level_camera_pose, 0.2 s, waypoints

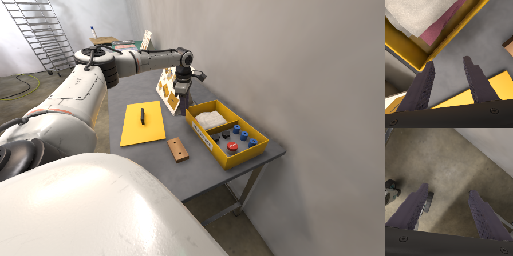R 457 343 10, 0 100 0, 80 0 -60, 70. L -39 400 625, -1 99 11, -22 11 -97, 50. Base. Head 47 40. Camera 514, 0 64 77, 100 0 0
R614586252500600500580500440070 L490600406499599511478511403050 B500500500 E500500

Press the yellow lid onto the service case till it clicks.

L482600407494599513464510407050
